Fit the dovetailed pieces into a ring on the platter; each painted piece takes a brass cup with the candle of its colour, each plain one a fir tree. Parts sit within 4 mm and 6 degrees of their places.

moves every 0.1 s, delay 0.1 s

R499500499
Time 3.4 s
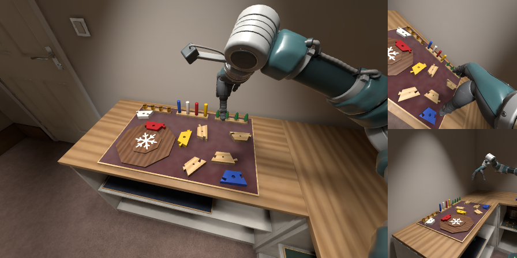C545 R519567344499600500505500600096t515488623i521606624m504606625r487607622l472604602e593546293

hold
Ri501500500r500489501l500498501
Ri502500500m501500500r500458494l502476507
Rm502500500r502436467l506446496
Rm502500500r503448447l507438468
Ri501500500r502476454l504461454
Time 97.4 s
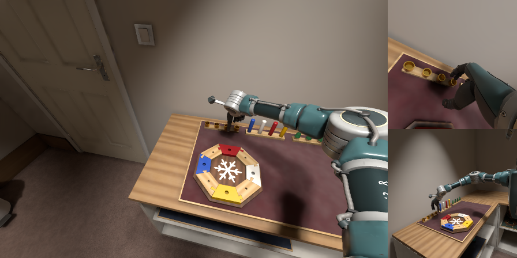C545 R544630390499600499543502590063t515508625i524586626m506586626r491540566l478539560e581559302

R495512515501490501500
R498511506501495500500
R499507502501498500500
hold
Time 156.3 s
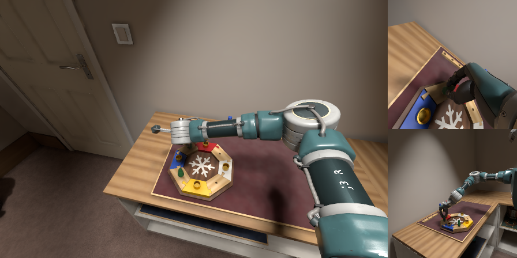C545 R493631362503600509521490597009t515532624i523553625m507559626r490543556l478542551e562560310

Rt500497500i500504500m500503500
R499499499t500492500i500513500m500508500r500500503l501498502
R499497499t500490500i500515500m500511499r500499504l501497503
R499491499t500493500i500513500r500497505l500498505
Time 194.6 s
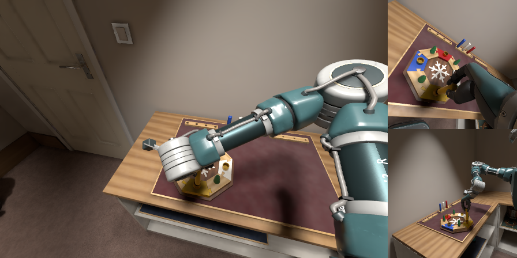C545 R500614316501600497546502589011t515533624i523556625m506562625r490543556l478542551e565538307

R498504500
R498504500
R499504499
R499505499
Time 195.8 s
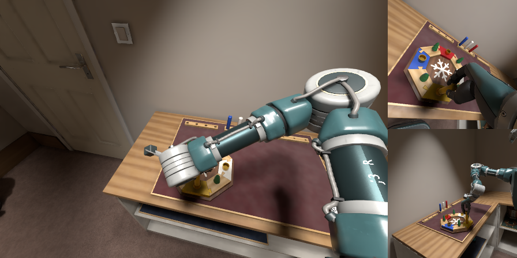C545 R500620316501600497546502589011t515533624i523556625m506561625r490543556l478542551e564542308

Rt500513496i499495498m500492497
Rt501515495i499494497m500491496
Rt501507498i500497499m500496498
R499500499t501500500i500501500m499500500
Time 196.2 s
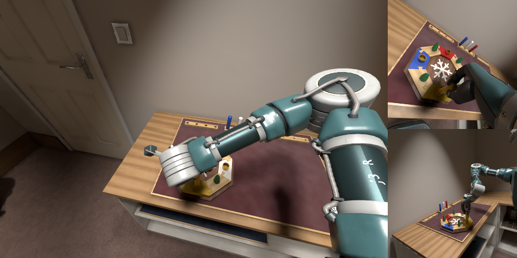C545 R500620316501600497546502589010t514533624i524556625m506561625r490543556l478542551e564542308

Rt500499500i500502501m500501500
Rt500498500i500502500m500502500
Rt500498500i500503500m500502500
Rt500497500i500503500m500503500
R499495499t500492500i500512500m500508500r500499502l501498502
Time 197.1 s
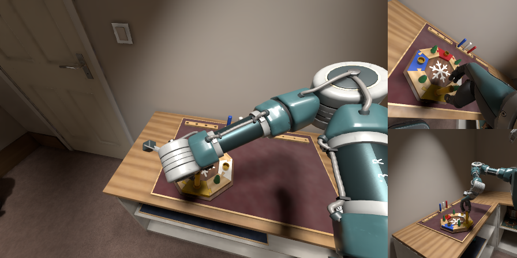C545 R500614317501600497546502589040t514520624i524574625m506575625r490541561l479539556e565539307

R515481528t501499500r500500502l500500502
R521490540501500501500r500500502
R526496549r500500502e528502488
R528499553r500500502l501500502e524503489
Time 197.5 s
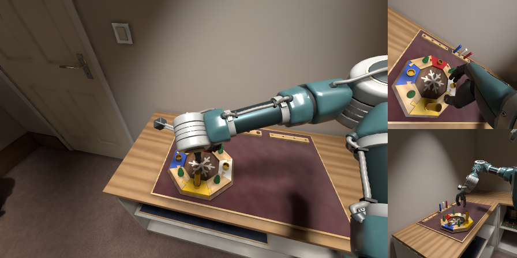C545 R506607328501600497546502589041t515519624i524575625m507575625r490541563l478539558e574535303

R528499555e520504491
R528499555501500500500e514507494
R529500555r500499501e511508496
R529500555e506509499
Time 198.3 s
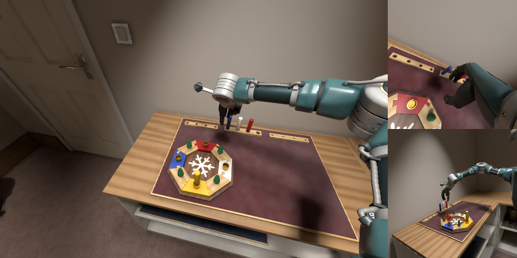C545 R532607377500600499546501589041t515519624i524575625m507575625r490540566l479539560e583540299

R524519548
R519525539
R513527529
R507523518
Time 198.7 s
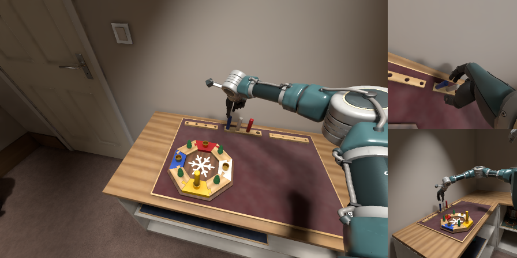C545 R542615396498600499546502589041t515519624i524575625m507575625r490540566l479539560e577548304

R503517508
R500509502
R499504500
R498501499501500500500
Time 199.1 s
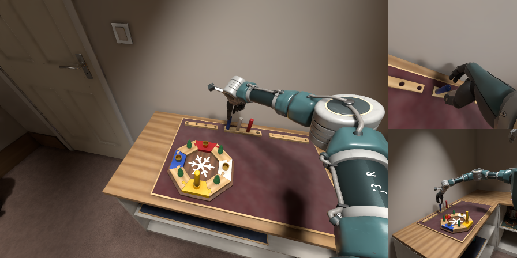C545 R544621400499600499546501589041t515519624i524575625m507575625r490540566l479539560e574554306

R498500499
hold
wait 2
R498505499t500505500i500496500m500495500
R498510499e495503502
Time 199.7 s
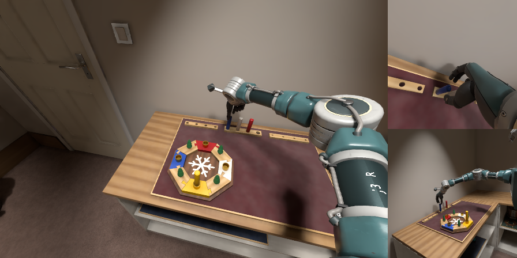C545 R544622400498600500546501589041t515519624i524575625m507575625r490540566l479539560e574554306

R498512499i500496500m500495500e496505501
R499510499t500504500i500496500m500495500e496505502
R499509498t500503500i500496500m500495500e498508501
R499505499t500503500i500496500m500495500e497504501
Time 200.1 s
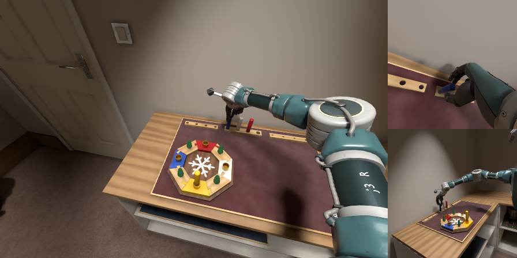C545 R544626400498600500546501589031t515523624i524571625m507570625r490540566l479539560e573555306

Rt500504500i500496500m500495500e498504501
R499501499i500496500m500495500
Rt500504500i500496500m500495500
Rt499504500i500496500m500495500
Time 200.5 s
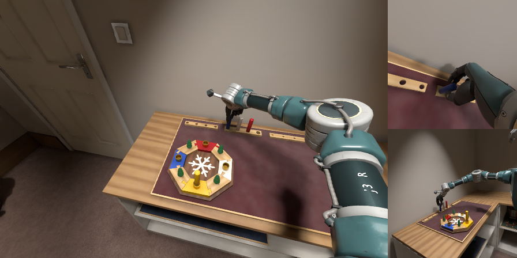C545 R544628400498600500546501589021t516528624i524565625m507563625r490540566l479539560e572557306

Rt499504500i500496500m500495500
Rt500499500i500496500m499500500
Ri500496500m500500499
Ri500496500
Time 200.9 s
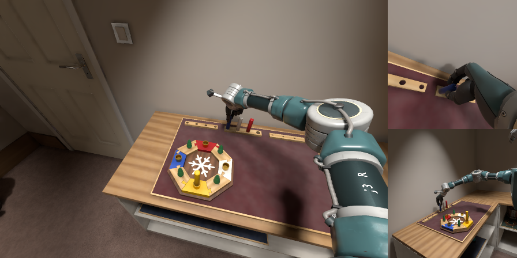C545 R544628400498600500546501589016t515529625i524560625m506560626r490540566l479539560e572557306

Ri500496500
Ri500496500
Ri500495500
Rt500503500i499500500
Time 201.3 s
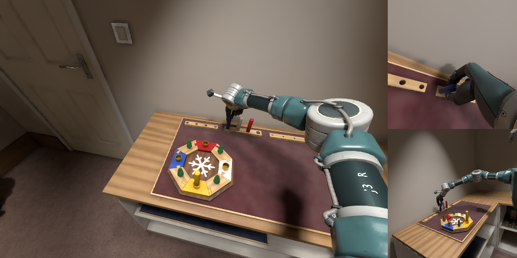C545 R544628400498600500546501589015t515528625i524556625m507561625r490540566l479539560e572557306

Rt500508498i499498499m499498499r500500499l500500499
Rt500510498m499497499r500500497l500500497
Ri499496499m500496499
Rt501509498i499495498m500495498r500500497
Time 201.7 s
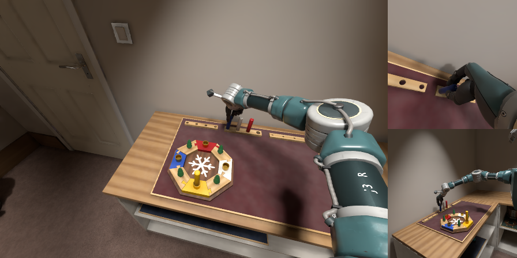C545 R544628400498600500546501589012t515531624i523555625m506561625r490540564l479539558e572557306

Rt501510497m500494497r500500497l501501498
Rl501501498
Rt501512497i499494498m500493498r500500497l501501498
R499498498r500501497l500500498
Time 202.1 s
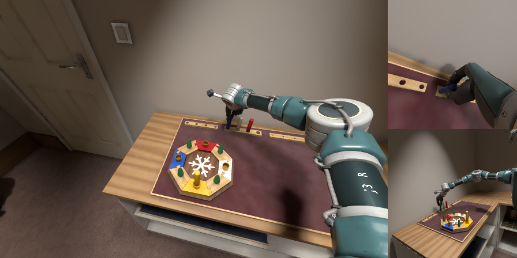C545 R544628400498600500546501589011t515531624i523554625m506560625r490540561l479540555e572557306

R499492498t501513497m499492498l500500498
R498483498t501513496m499492497r500501497l500500498
R491470493500500499500t501514496l500501498
R483459486r500501498l500501498
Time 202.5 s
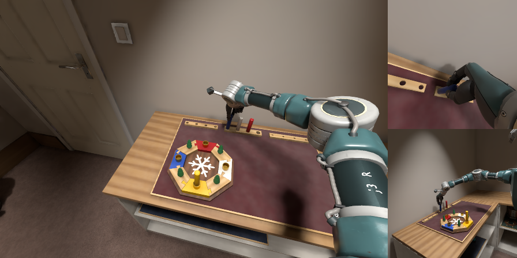C545 R544625400498600500546501589010t515531624i524554625m506560625r490541558l479540553e573555306

R470456475m500491496e502470496
R461460466499500500500t501515496i499494498r500501499l500501499
R454470461t501516495r499502499
R451481459499500499500
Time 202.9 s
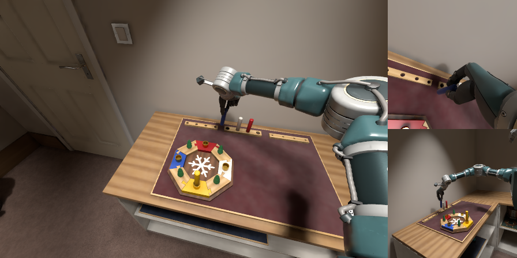C545 R531607389499600500546500589010t515532624i524553625m506560625r490542556l478542551e575544304

R449491458499500499500
R449497457m500490495e481489505
R449500457498500500500
R450501458498500499500
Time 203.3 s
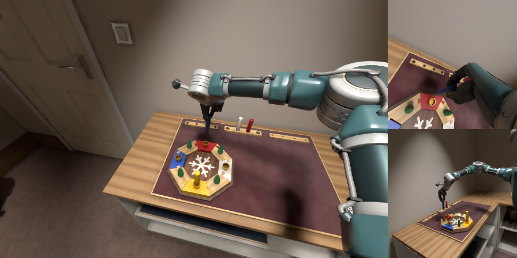C545 R510604371500600499546501589009t515532624i524553625m507560625r490543556l478542551e570538305

R451502459
R453504460e468498508
R458511464e468501507
R464517470
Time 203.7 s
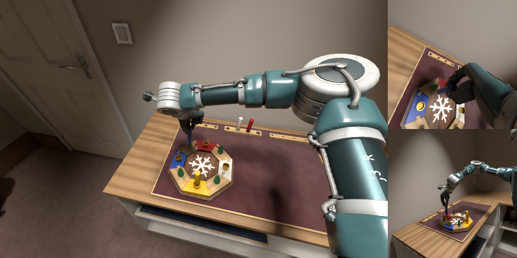C545 R491605354501600498546501589009t515532624i524553625m507560625r490543556l478542551e558536308

R475520478499500499500
R483517486
R492513492
R497508496
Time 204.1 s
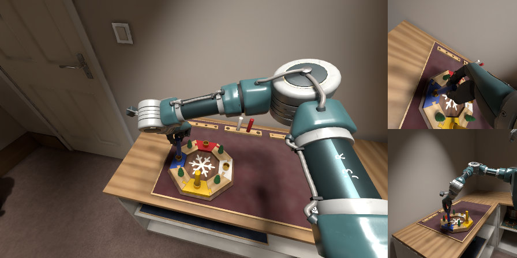C545 R481613346502600497546502589009t515532624i524553625m507560625r490543556l478542551e548539311

hold
R499501499
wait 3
R499500500
R498502500
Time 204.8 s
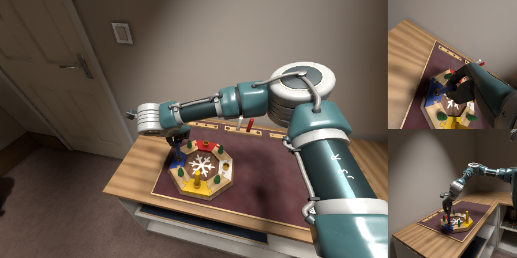C545 R481614346502600497546502589009t515532624i524553625m507560625r490543556l478542551e547541311

R498503500
R498503500
R499502500i498496498m499489495
R499504499
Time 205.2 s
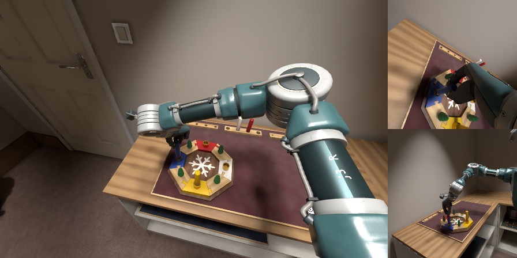C545 R480615346502600497546502589009t515532624i524553625m507560625r490543556l478542551e547541311

R500505499
R500505499
R500505499
R499505499
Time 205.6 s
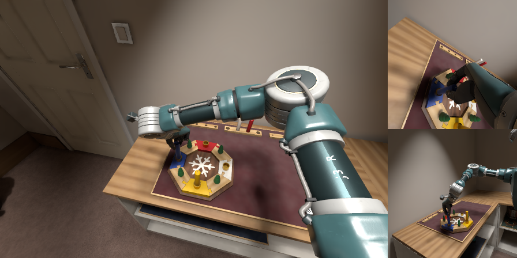C545 R481617346502600497546502589010t515532624i523553625m507560625r490543556l478542551e547543312

R499505499
R499505499
R499504499
hold
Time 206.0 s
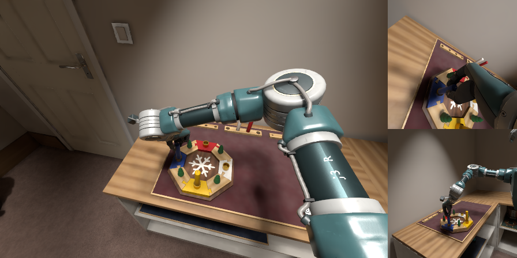C545 R480620346502600497546502589010t515532624i523553625m507560625r490543556l478542551e546544312

hold
Rt500512497i499497499m499491496
R499499499t500504499i500499500m500497499
Rt500499500i500501500m500501500
Rt500499500i500501500
Rt500498500i500502500m500502500
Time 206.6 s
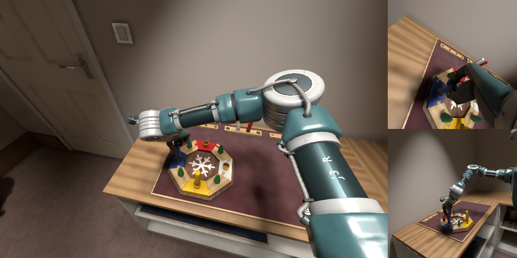C545 R480620346502600497546502589011t515531625i523554625m507560626r490543556l478542551e546544312

R500498499t500498500i500503500m500502500
R500492499t500495500i500508500m500506500r500499501l500499501
R500485500t500490500i500516500m500510500r500499502l500500503e502489498
R503476501t500489500i500517501m500512500r500498506l500499504
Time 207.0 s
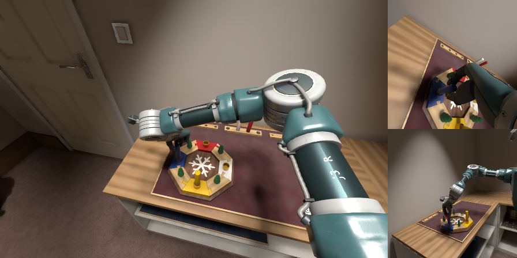C545 R480619346502600497546502589018t515528625i523558625m507564626r490543556l478542551e546544312

R508472505t500493500r500499504l501498506
R519476512i500506500r500499507l501498503
R531485520r500499505l501499502
R543493527501500501500l500500502e537496492
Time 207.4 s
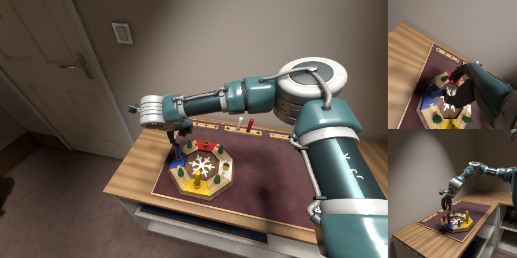C545 R485609349502600497546502589042t515518625i523574626m507575626r490541562l478540557e551538310

R549498531
R551499533r500500501
R551500533l501500501
R551499533501500501500e531505489
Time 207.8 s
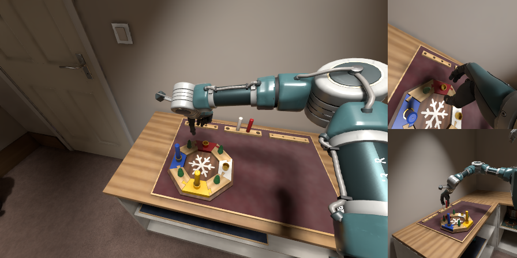C545 R504607362501600498546502589042t515518625i524575625m507576626r490540565l478540558e566538306

R551500532e527504489
R551499533l500499501e522506491
R550500533501500500500e519508492
R550502533e515510494
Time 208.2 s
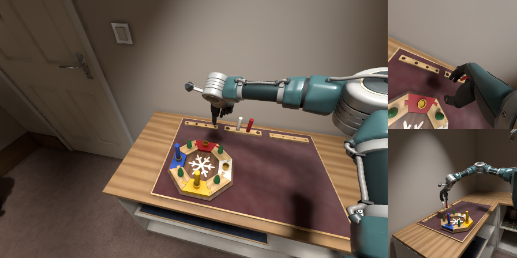C545 R526607377500600498546502589042t515518625i524575625m507576626r490540566l479539559e578540302

R549507532501500500500e511512496
R545515529
R540522525501500500500
R530525519
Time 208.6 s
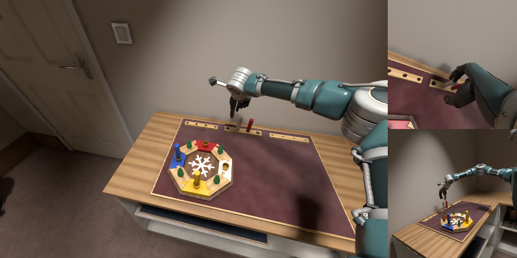C545 R547610391499600499545501589042t515518625i524575625m507576626r490540566l478539560e582545300

R521523513
R510517507501500500500
R504511503
R500505500
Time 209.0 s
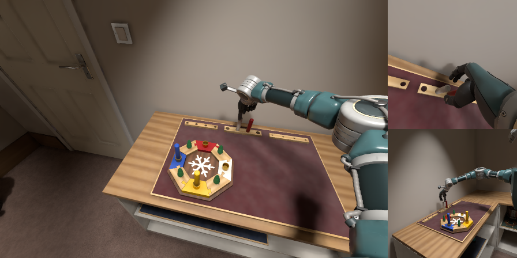C545 R557620397499600499545501589042t515518625i524575625m507576626r490540566l478539560e582552301

R499502499
hold
hold
hold
R498505498t500506500i500495500m500494500
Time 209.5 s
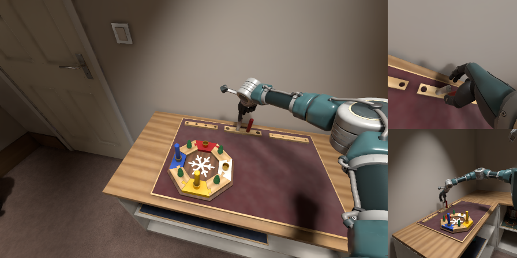C545 R557621398499600500545501589042t515518625i524575625m507576626r490540566l478539560e582553301

R498510498
R499512498t500506500i500495500m500494500
R499511499501501500500t500505500i500495500m500494500
R499509498t500505500i500495500m500494500e497504502
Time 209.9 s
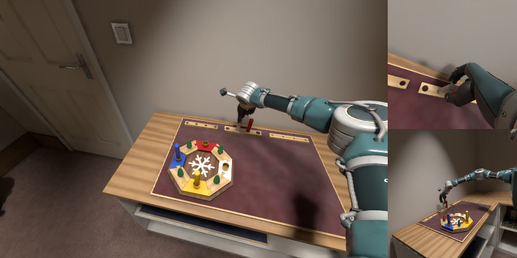C545 R557625397499600500546501589031t515524625i523570625m507570626r490540566l478539560e582555301

R499506498t500505500i500495500m500494500e497502502
Rt500505500i500495500m500494500
R499500499t500505500i500495500m500494500
R500500499t500505500i500495500m500494500
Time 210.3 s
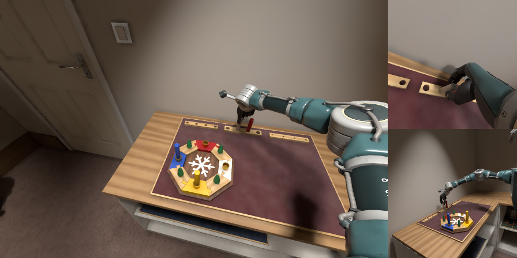C545 R557627397499600501546500589020t515529625i524565625m507563626r490540566l478539560e582555302

Rt500501499i500495500m500499499
Rt500500499i500495500
Ri500495500
Rt500501500i500498500m499499500
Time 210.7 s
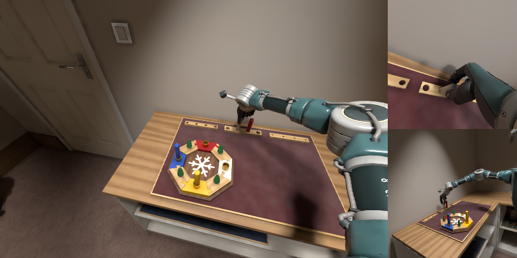C545 R557628397499600501546500589015t515529624i524558626m507561625r490540566l478539560e582555302

Rt501508498i499498499m499496499r500500499l501500499
Rt501515497i499496498m499493498r500500497l501500497
Rt501514496
Ri499494498r500500497
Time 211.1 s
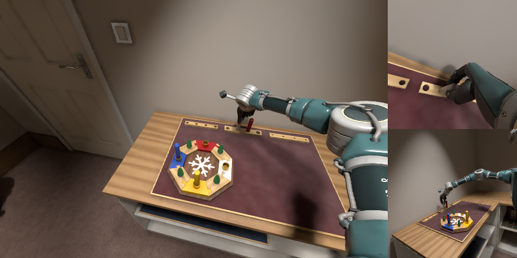C545 R557628397499600501546500589012t515532624i524558625m506560626r490540564l479539558e582555302

Rm500493497r500500497l501501497
R499498499i499493498m500492497
R498492499t500512497r500500497
R498483497t500513496r500501497l500500498
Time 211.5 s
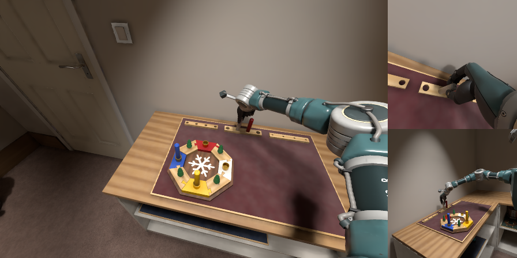C545 R557627397499600500546500589011t515532624i524557625m506560626r490540561l479540555e582555302

R495470490l500500498
R490460480t501514496r500501497l500500498
R484459466499500499500t501515495i498494497m500492496l500501498e516472486
R479466453499500499500t501516495i498493497m500491496r500501498e518472483
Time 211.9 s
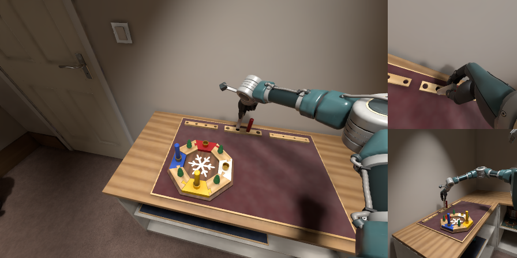C545 R555614392499600501546500589011t515532624i524557625m506560626r490541558l479540553e585549299

R475478444t501517495
R473489441r500501499l500501499
R473497440499500499500r500501499
R473499441e509492490
